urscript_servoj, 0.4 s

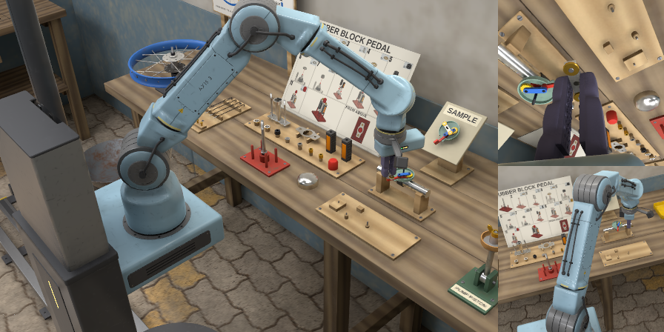R joints 36 37 -8 91 -10 61 -130, 475 -363 960, 0 0 -100, -92 38 0, 8. Torso joints 505. Camera -431 -1065 1768, 49 66 -57, 77 -63 -7
servoj([0.6234, 0.6409, -0.1462, 1.5949, -0.1715, 1.0681, -2.2751])
rq_move(228)
set_torso([0.505])

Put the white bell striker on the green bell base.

servoj([0.4865, 0.7685, -0.1913, 1.3682, -0.1752, 1.1953, -2.0882])
rq_move(237)
